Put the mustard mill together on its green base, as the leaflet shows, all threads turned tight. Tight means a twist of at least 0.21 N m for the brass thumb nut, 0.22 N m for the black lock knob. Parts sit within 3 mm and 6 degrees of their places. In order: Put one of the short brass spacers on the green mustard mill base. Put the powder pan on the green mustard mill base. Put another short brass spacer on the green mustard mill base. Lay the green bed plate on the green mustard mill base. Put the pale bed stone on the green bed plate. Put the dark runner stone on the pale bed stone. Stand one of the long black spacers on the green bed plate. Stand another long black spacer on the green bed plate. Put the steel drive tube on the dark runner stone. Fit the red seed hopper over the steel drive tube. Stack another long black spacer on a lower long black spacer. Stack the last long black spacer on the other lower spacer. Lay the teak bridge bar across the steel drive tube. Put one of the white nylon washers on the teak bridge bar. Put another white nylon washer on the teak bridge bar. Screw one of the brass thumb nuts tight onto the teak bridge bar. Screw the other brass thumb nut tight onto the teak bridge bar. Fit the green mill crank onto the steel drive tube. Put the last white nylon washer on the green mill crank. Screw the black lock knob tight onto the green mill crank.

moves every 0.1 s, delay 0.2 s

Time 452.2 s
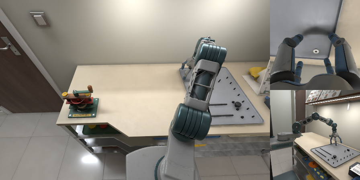C551 R604669433509597522427491567125t500427663i581500663m500571664r408500658e573579357 E497552

R499499500500500500500i511500490r492500493
Ri504500496r497500497
R499499500497502501500t500511500m500489500
R498496499493505504500
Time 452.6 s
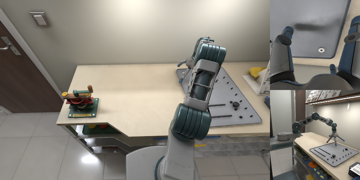C551 R603670433508597521426491567160t500407658i623500639m500593658r377500639e573579357 E497552

R498495498490508506500t500510499m500489499
R498494498488509506500t500510499m500490499
R496493497489508505500t500511500m500490500
R495492496493505503500t500512500m500488500
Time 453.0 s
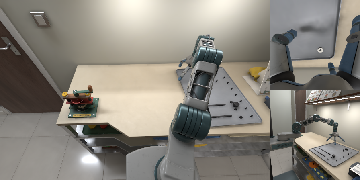C551 R602668432504599510433495574142t500420658i624500638m500580658r376500638e574584360 E497552

R496493496496503502500t500512500m500488500
R498496497t500511500m500489500
Rt500512500m500489500
Rt500512500m500488500
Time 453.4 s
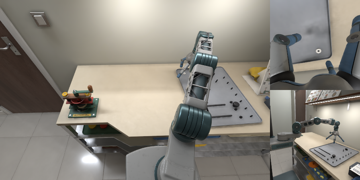C551 R600665431500600500439500579112t500435658i624500638m500566658r376500638e575593363 E497552

Rt500512500m500488500
Rt500512500m500488500
Rt500512500m500488500
Rt500513500m500488500
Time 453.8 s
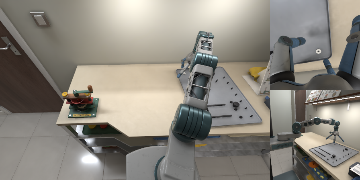C551 R600665431500600500438500579083t500451658i624500638m500553658r376500638e575593363 E497552

Rt500513500m500487500
Rt500513500m500487500
Rt500506500m500487500
Rt500505500m500494500
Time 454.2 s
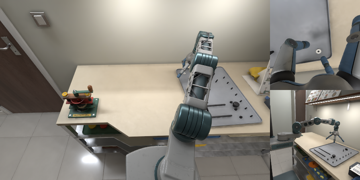C551 R600665431500600500438500579052t500467658i624500638m500538658r376500638e575593363 E497552

Rm500494500
Rt500504499i499500501m500495498r501500501
Rt500509497i497500503m500487495r505500504
Rt500501500i501500500m500498500r499500500
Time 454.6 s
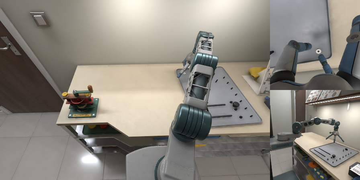C551 R600665431500600500438500579035t500474658i624500638m500528658r376500638e575593363 E497552

Rt500498501i501500499
hold
hold
Rt500496501i499500501m500505501r502500501
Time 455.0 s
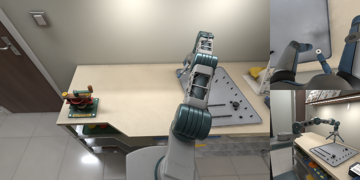C551 R600665431500600500438500579029t500476657i624500638m500524657r376500638e575593363 E497552

Rt500480505i492500507m500520505r509500507
Rt500460506i481500514m500543506r519500514
Rt500452502i474500516m500558500r525500516
Rt500455495i477500513m500545496r522500513
Rt500470494m500530494r514500507
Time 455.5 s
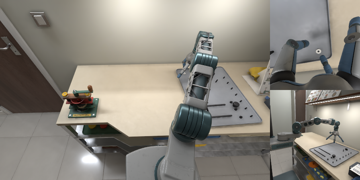C551 R600665431500600500438500579071t500454663i616500645m500544663r384500645e575593363 E497552

Rm500514496
Rt500495498
hold
R500501504502498499500t500512499i488500500m500489499r513500500
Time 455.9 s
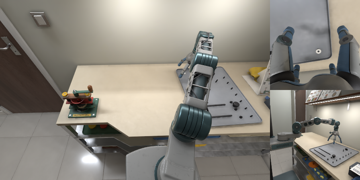C551 R600665431500600500438500579160t500407658i594500657m500591659r405500657e575593363 E497552

R500502510506495497500t500512500i488500500
R499502514508492496500t500511500i489500500m500490500r511500500
R499501515510491495500t500511500i490500500m500489500r511500500
R500502516509492495500t500511500i489500500m500489500r512500500
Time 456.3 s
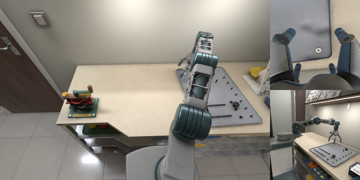C551 R600665433501600504436498577149t500417658i585500658m500584658r416500658e574591363 E497552

R500502516507495496500t500511500i490500500m500489500r511500500
R499502514505497498500t500511500i490500500m500489500r511500500
Rt500511500i490500500m500489500r511500500
Rt500511500i490500500m500489500r511500500
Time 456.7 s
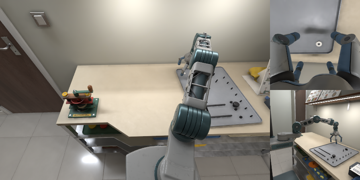C551 R600666440507598516427493568123t500430658i573500658m500572658r429500658e572588362 E497552

R500500500t500511500i490500500m500489500r511500500
Rt500512500i489500500m500489500r511500500
Rt500512500i489500500m500489500r512500500
Rt500512500i488500500m500488500r512500500
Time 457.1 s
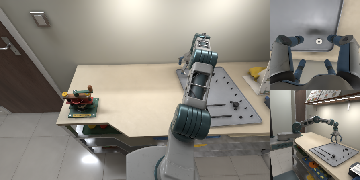C551 R600666442507598519426492567096t500444658i561500658m500559658r441500658e572588363 E497552

Rt500513500i488500500m500488500r513500500
Rt500513499i487500499m500487499r513500499
Rt500513499i487500499m500487499r513500499
Rt500513500i487500500m500487500r513500500
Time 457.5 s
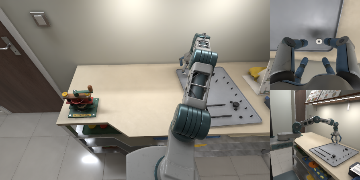C551 R600666442507598519427492567067t500460658i547500658m500546658r456500658e572588363 E497552

Rt500511500i488500500m500488500r512500500
Rt500511500i488500500m500488500r512500500
Rt500505500i487500500m500487500r512500500
Rt500504500i488500500m500492500r505500500
